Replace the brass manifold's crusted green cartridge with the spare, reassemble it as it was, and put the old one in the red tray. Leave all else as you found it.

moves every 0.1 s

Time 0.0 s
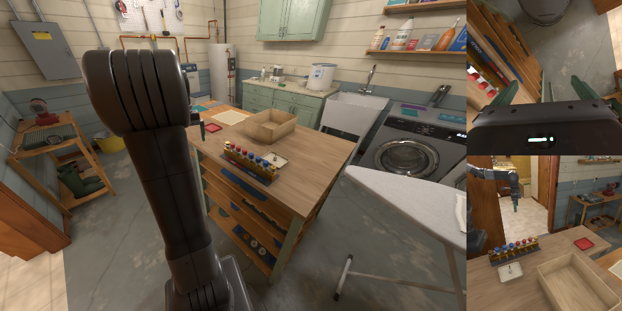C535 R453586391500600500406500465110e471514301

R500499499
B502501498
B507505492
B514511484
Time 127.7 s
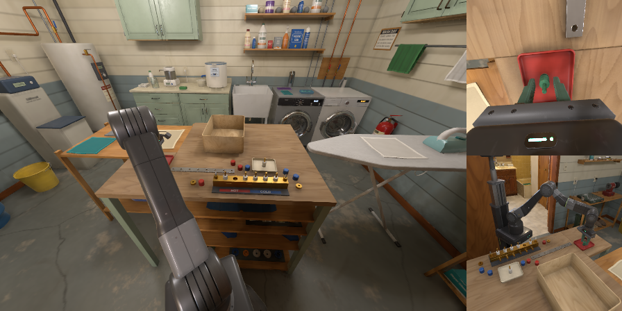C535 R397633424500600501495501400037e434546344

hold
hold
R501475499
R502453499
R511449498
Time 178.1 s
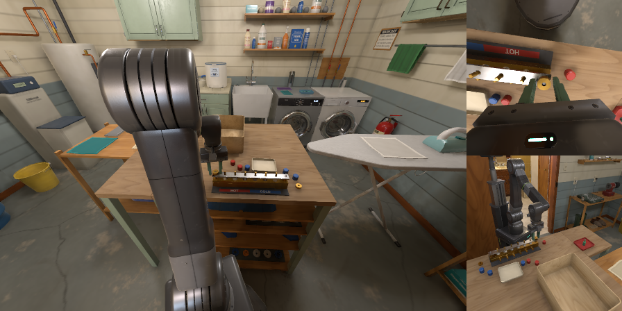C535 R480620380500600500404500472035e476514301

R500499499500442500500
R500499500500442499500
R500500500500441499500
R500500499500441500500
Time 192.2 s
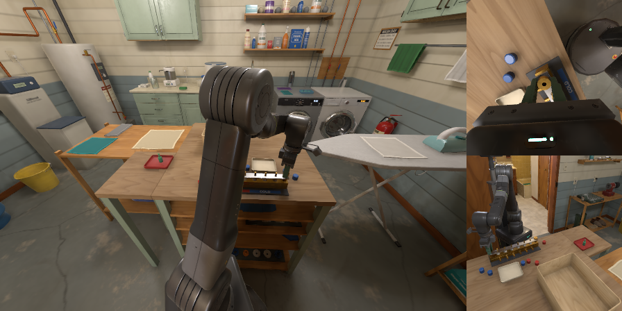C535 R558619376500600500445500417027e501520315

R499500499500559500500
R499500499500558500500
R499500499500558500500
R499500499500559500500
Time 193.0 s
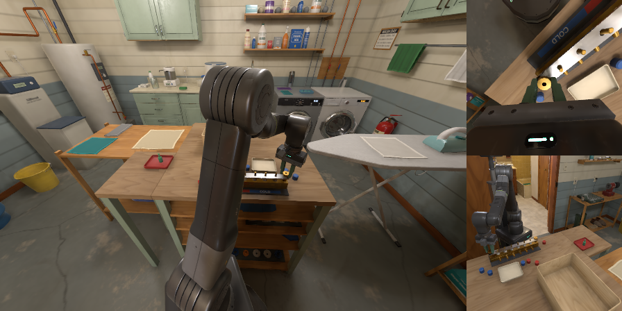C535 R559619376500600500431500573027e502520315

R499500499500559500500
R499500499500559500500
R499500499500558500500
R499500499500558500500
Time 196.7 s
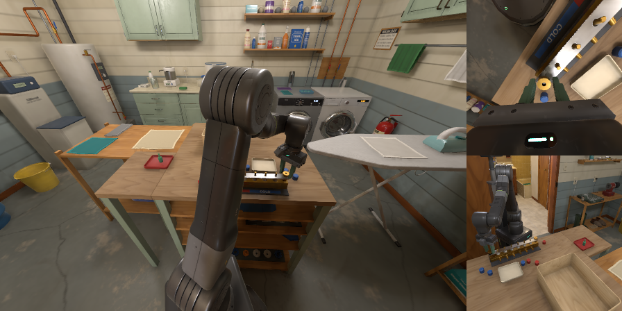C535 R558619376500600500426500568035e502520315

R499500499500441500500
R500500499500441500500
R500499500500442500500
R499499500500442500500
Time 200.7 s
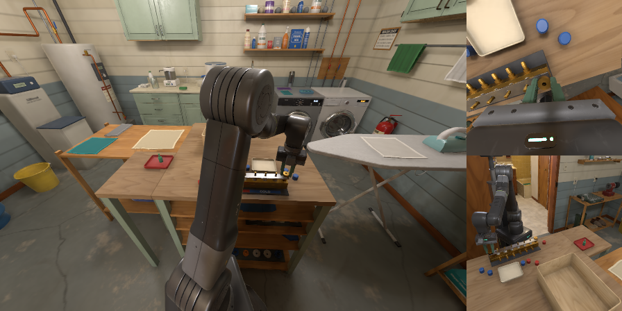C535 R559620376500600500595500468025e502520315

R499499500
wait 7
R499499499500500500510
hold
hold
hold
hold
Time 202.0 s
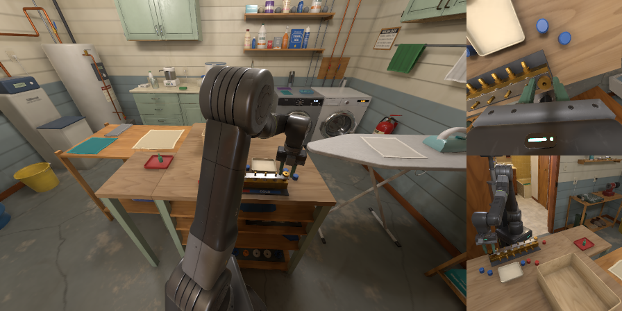C535 R558619376500600500595500468035e502520315

hold
hold
R499500500500484500500
R499500500500460500500
R499500499500446500500
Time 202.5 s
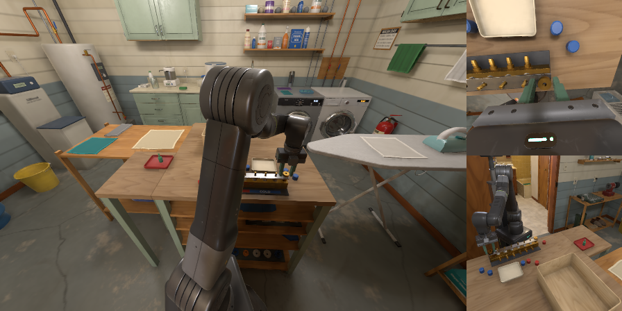C535 R558620376500600500600500507035e502520315

R499499499500443500500
R500499499500442500500
R500500499500441500500
R499500499500441500500
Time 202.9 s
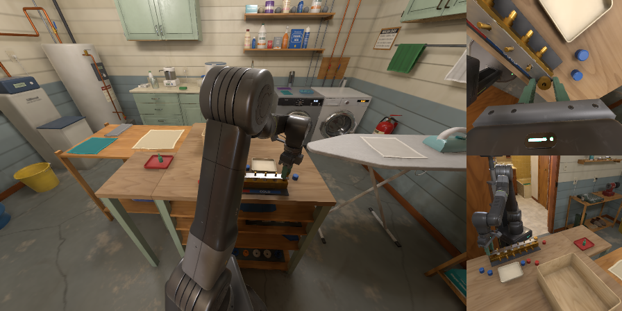C535 R559620376500600500557500582035e502520315

R499499500500442500500
R499499500500442500500
R499500499500442501500
R499499499500442501500
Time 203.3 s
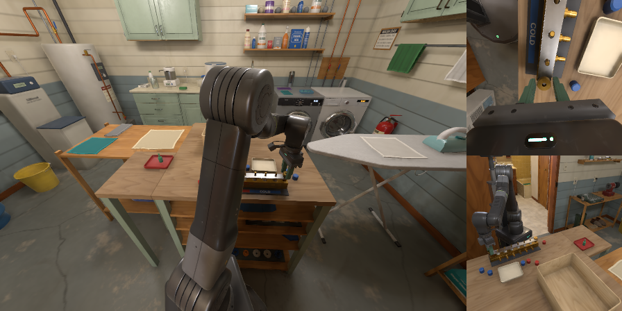C535 R558620376500600500471500596035e502520315

R500499499500442500500
R500499499500441500500
R499499500500441500500
R499500500500442500500
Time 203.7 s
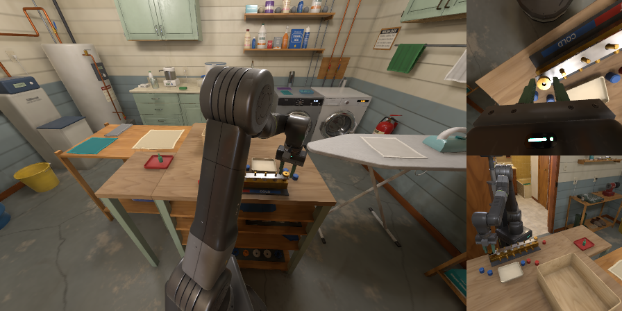C535 R558620376500600500407500537035e502520315

R499500499500442500500
R499499499500442500500
R499499499500442500500
R499499499500441500500
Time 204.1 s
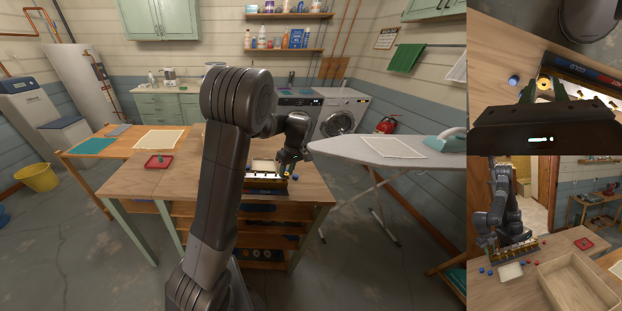C535 R558620376500600500413500451035e502520315

R500500499500441500500
R500500499500442500500
R499499500500442500465
R499499500500457500500
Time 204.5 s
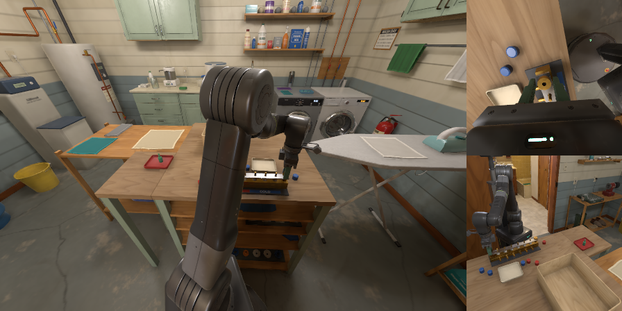C535 R558620376500600500481500402035e502520315

R499499499500481500500
hold
hold
hold
hold
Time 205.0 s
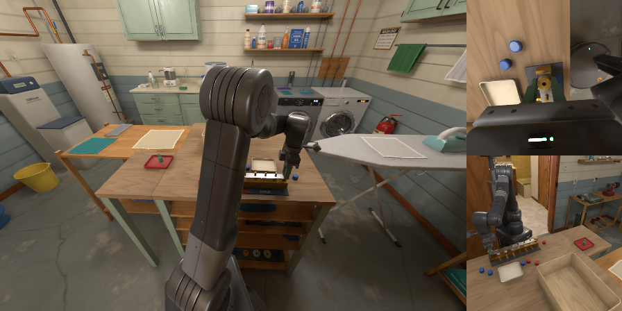C535 R558620376500600499490499401026e502520315

R499500499500516500500
R499500499500540500500
R499501499500554500500
R499501499500558500500
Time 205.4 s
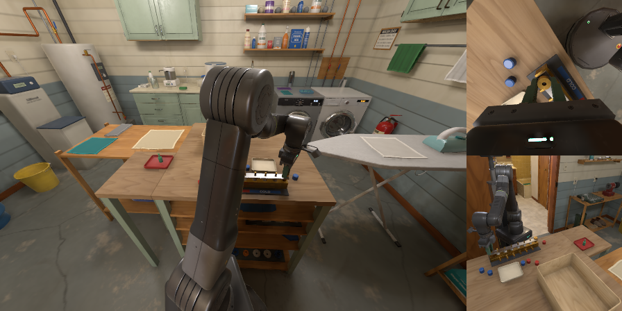C535 R558620376500600500434500425026e502520315

R499501499500559500500
R499501499500558500500
R499501499500558499500
R499501499500559499500
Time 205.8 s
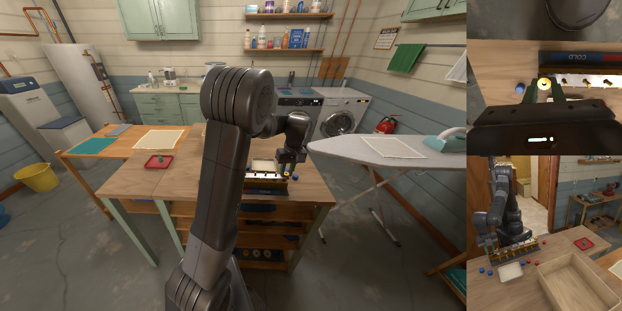C535 R559620376500600500400500494026e502520315

R499501499500559500500
R499501499500558500500
R499501499500558500500
R498501499500558500500
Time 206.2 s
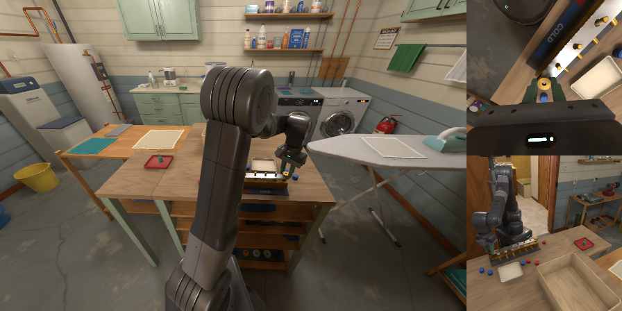C535 R559620376500600500442500581026e502520315

R498501499500558500500
R498501499500559500500
R498501499500559500500
R498501499500558500500
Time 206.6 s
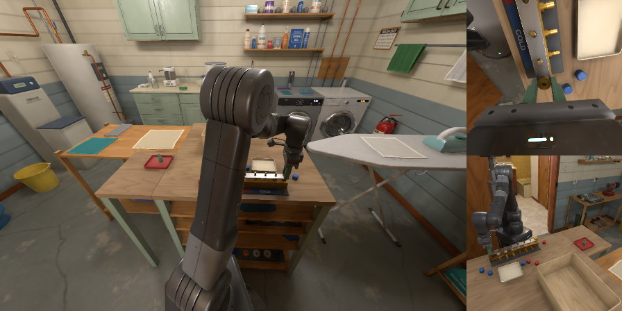C535 R559620376500600500527500596026e502520315

R498501499500558500500
R498501500500558500500
R498501500499559500500
R498501500499559500500
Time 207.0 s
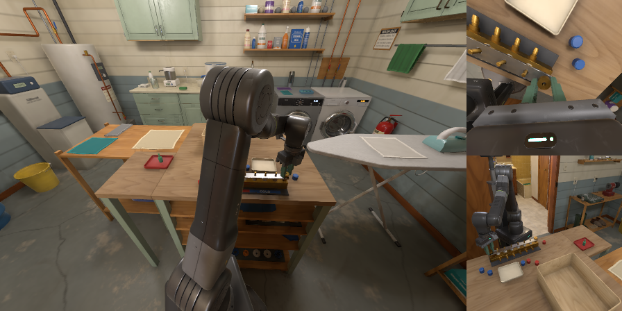C535 R559620376500600500587500549026e502520315

R499501500500558500500
R499501500500558500500
R499501500500543500500
R499501500500519500500
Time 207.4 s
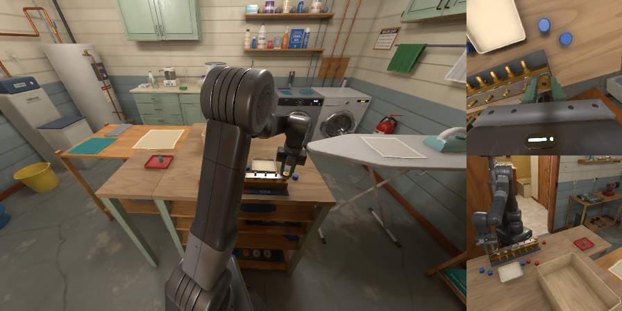C535 R559620376500600499595500469026e502520315

hold
hold
R499499500500500500500
hold
hold
hold
R499499499500500500500
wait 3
R499499499500500500510
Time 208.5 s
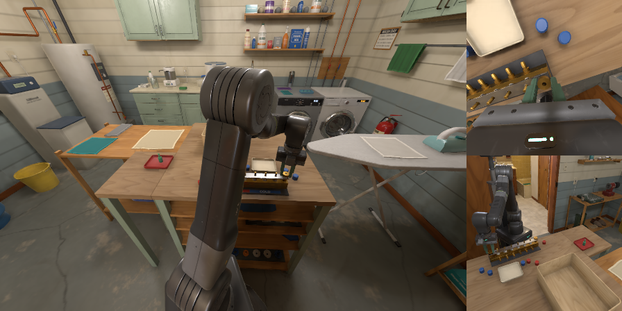C535 R558620376500600499594500467026e502520315

R499499499500500500509
hold
hold
R499500500500499500500
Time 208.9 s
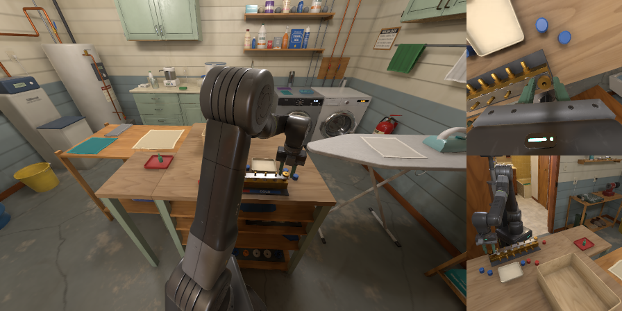C535 R558620376500600499594500467036e502520315

R499500500501481500500
R500499500501458500500
R500499499500445500500
R499500500500442500500
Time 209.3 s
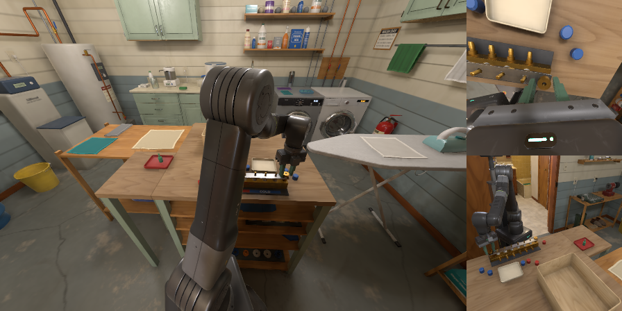C535 R559620376500600500598500520035e502520315

R499500500500442500500
R499499499500442500500
R499499499500441500500
R499499499500441500500
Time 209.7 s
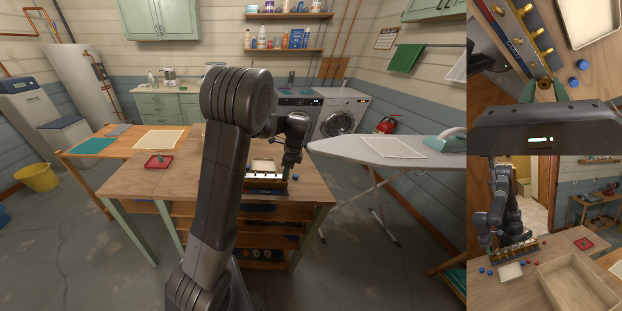C535 R558620376500600500535500594035e502520315

R500500499500442500500
R500500499500442501500
R499499500500442501500
R499499500500442500500
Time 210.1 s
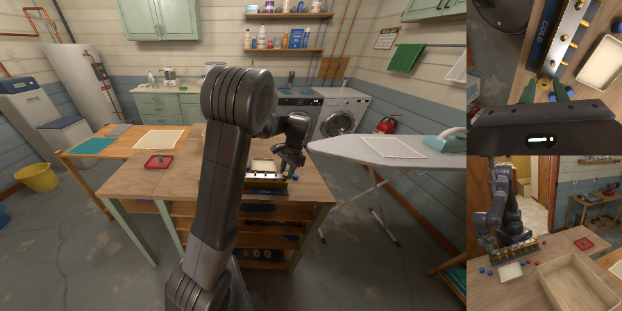C535 R558620376500600500449500586035e502520315

R499499499500441500500
R499499499500441500500
R499500499500442500500
R499500499500442500500
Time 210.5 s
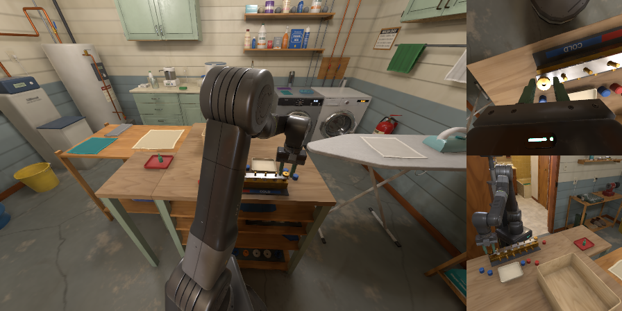C535 R558620376500600500401500514035e502520315

R500499500500442500500
R500499500500442500500
R499500499500442500500
R499499499500441500500
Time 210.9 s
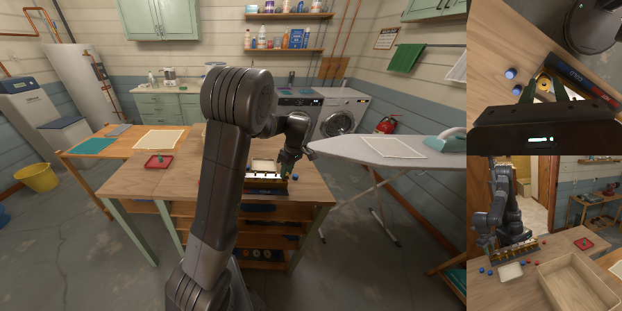C535 R558620376500600500427500431035e502520315

R499499499500441500500
R499499499500443500465
R499499499500460500500
R499500499500483500500
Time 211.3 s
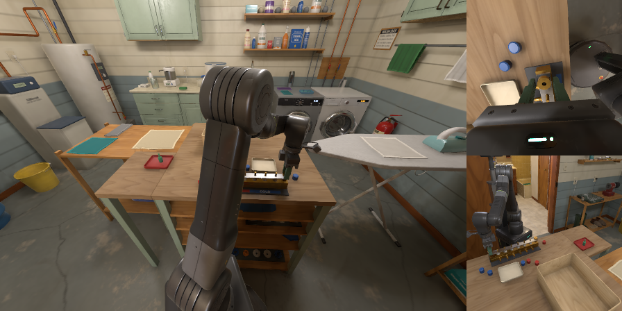C535 R558620376500600499486500401035e502520315

hold
R500499500
hold
R500499499500501500500
R500500499500518500500
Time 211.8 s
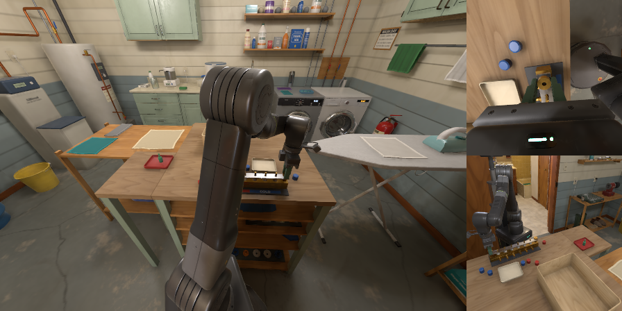C535 R558620376500600500485500401027e502520315

R500500499500542500500
R500500499500555500500
R500500499500558500500
R499500499500559500500
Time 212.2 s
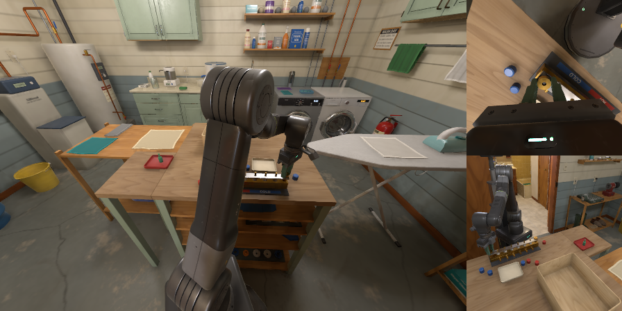C535 R559620376500600500418500443027e502520315

R499500499500559499500
R499500499500559499500
R499500499500559500500
R499500499500558500500
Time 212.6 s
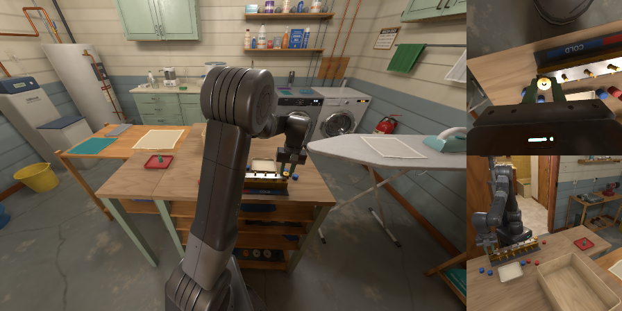C535 R559620376500600500404500530027e502520315

R499500499500558499500
R499500499500559499500
R499500499500558500500
R498500499500558500500
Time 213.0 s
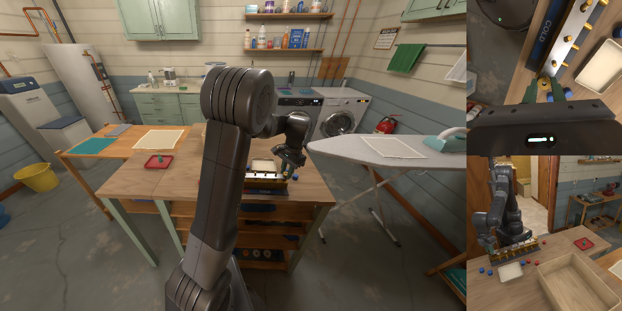C535 R559620376500600500463500593027e502520315

R498500499500559500500
R498500499500559500500
R498500499500558500500
R498500499500558500500
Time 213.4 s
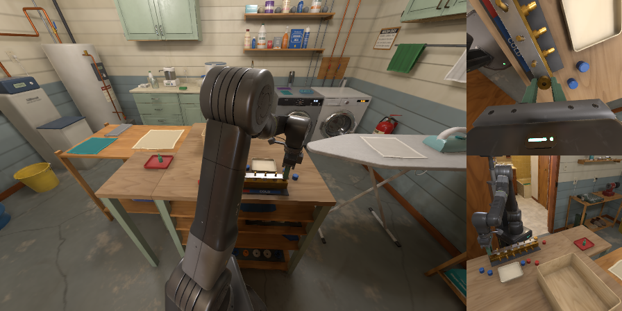C535 R559620376500600500550500587027e502520315

R498500500500558500500
R498500500500558500500
R498500500500559500500
R499500500500559500500
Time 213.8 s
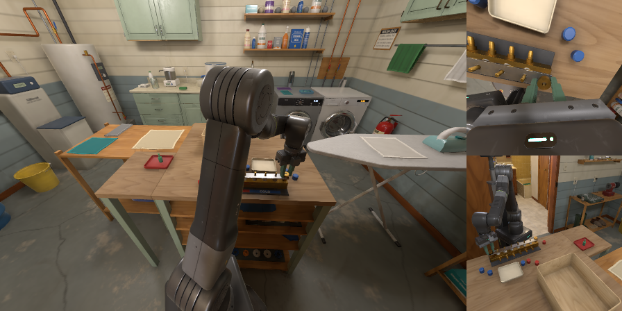C535 R559620376500600500599500515027e502520315

R499500500500558500500
R499500500500540500500
R499500500500516500500
hold
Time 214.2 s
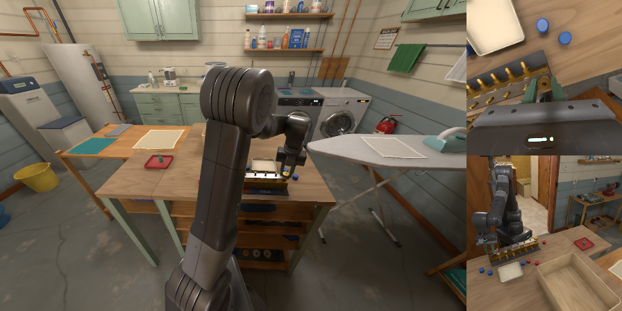C535 R559620376500600500595500468027e502520315

hold
R499500500500500500510
R499500500500500500508
hold
hold
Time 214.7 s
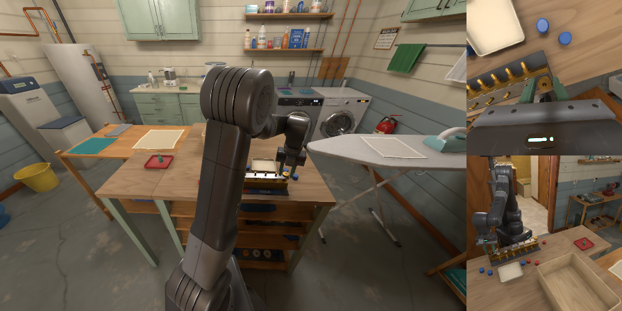C535 R558620376500600500595500468035e502520315

R499499499500493500500
R499499499500471500500
R499499499500450500500
R500499500500443500500
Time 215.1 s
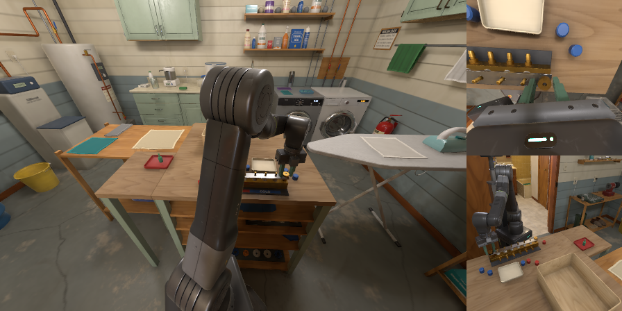C535 R558620376500600500598500520035e502520315

R500499500500442500500
R499499499500442500500
R499499499500442500500
R499500499500441500500
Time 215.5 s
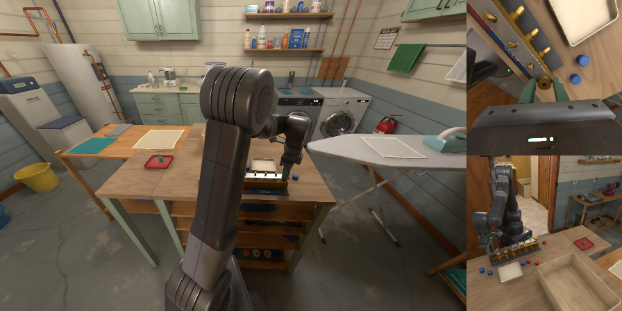C535 R558620376500600500555500583035e502520315

R499500499500441500500
R499499499500442500500
R500499500500442500500
R500499500500442500500
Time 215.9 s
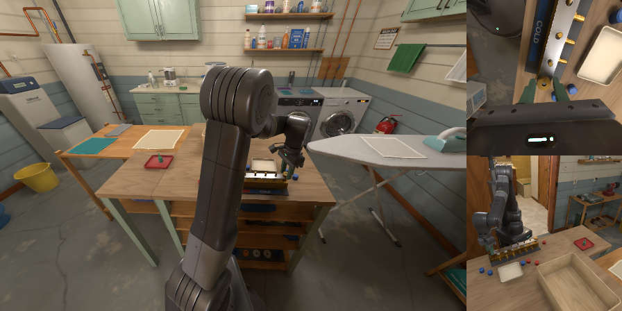C535 R559620376500600500459500591035e502520315

R499500499500442500500
R499499499500441500500
R499499499499441500500
R499500499499442500500
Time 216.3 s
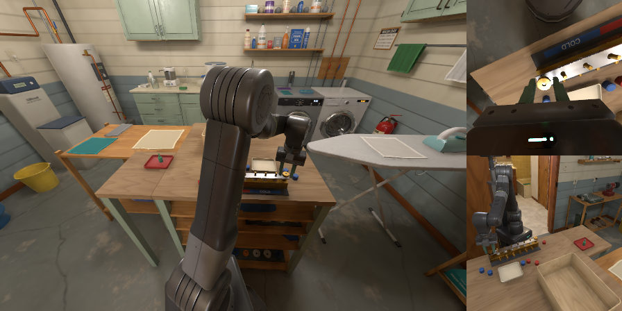C535 R558620376500600499403500524035e502520315

R499500500500442500500
R500499499500442500500
R500499499500442500500
R499499499500441501500
